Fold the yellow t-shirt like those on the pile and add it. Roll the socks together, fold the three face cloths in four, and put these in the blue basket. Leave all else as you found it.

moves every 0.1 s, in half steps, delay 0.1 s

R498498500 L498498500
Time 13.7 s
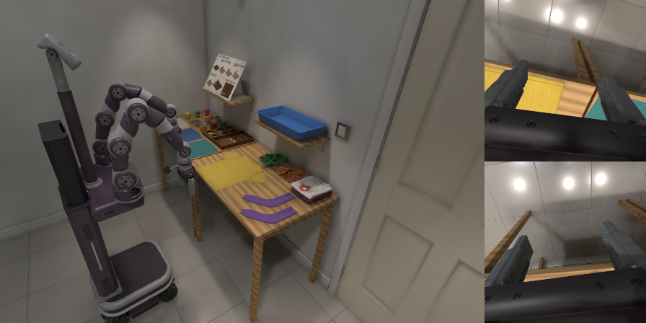C531 R434710530499600500441500580094e394598514 L404689606500600501440500580094e346599589

R498494500 L498494500
R498484498e500486500 L498484500e500486500
R498470498e502470500 L498470498e500470500
R498458500e500460500 L498458498e500460500
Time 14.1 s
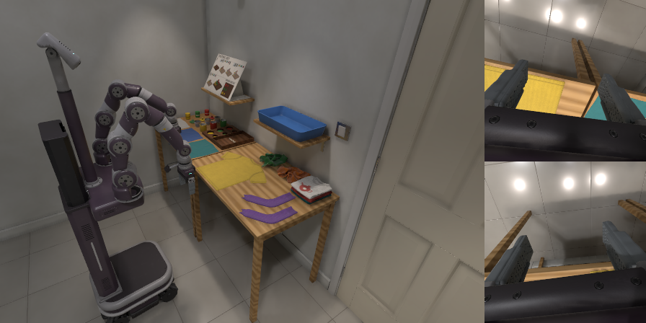C531 R434708530499600500441500580094e394597513 L404686606500600501440500580094e346598589

R498448500e494456497 L498448500e496456498
R498448500e494454497 L498448500e496456498
R498456498e500458500 L496454500e498458500
R498456498e500458500 L498456498e500456500
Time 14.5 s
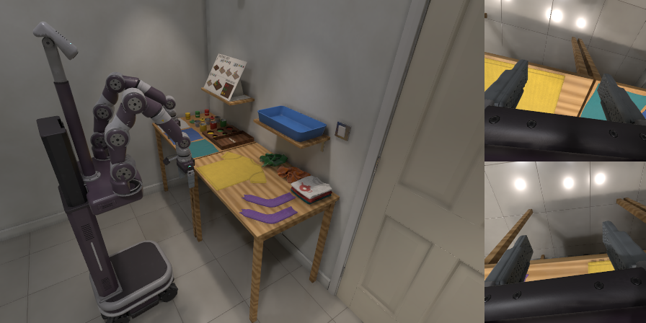C531 R434698530499600500441500580094e393588513 L404676606500600501440500580094e345589589

R498456500e500456500 L498456498e500458500
R498456500e500458500 L498458500e500458500
R498458500e500458500 L498460500e500460500
R498460500e502460500 L498460500e500460500
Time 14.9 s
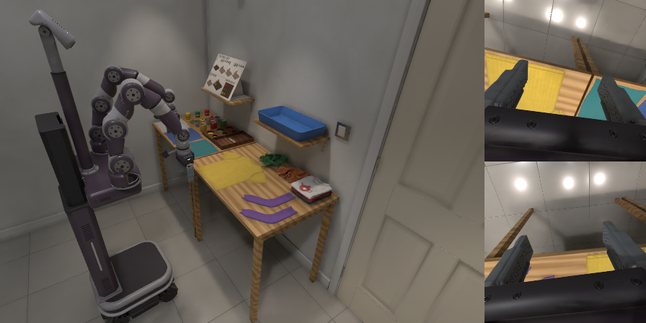C531 R434688530499600500441500580094e393579513 L404667606500600501440500580094e345579589

R498460500e502460500 L498460500e500460500
R498458498e500458500 L498458498e500460500
R496464498e504460502 L498464498e502460500
R498478500e508470503 L496476500e504468502
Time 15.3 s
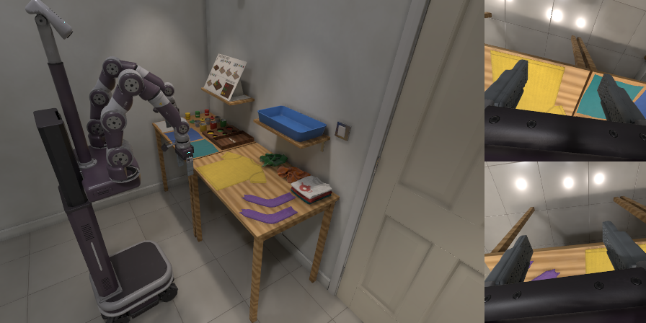C531 R434680530499600500441500580094e393570513 L405658606500600501440500580094e346571589

R498492500
L498498500
hold
hold
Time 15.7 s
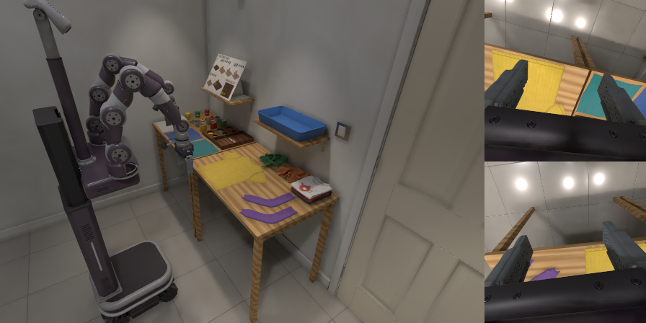C531 R434678530499600499441500580094e394566514 L404657606500600500440500580094e346567589

hold
R508486503502502496500 L499492508504500496500
R521472510505504491500 L502488518505498491500
R538454518509508485500 L505480534511498487500
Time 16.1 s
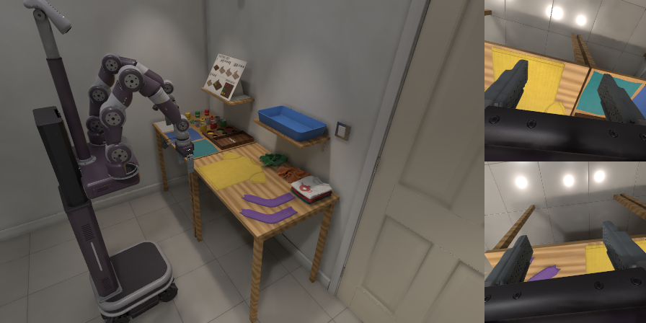C531 R436676530501600501441500581094e394566513 L405656608502600502440500580094e346566589

R553440525512510479500 L509470547514498482500
R559434528514510477500 L509466551516496480500
R561432528514512477500 L509466553518496478500
R561432528514512477500 L511466553518496478500
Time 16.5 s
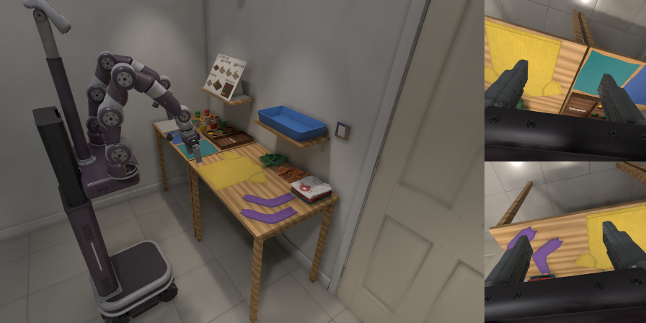C531 R447664536517598509448501585094e389563511 L407650618515598512438500579094e341564589

R561432528514512475500 L511466553516496480500
R561432528512512475500 L509466553516496480500
R561430528512510477500 L509466551518496478500
R561430528514510477500 L509464553518496478500
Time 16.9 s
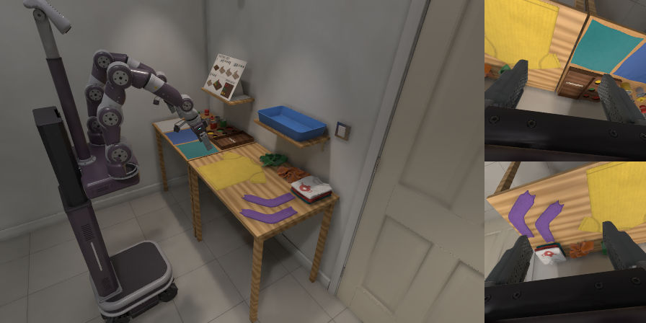C531 R462649542535592515456502590094e385562510 L410643630529592524436500577094e336563589

R559434524514510477500 L509466551518496480500
R544448520510508481500 L508474537515496484500
R527466511507506487500 L504482524509498489500
R513482505 L499488512
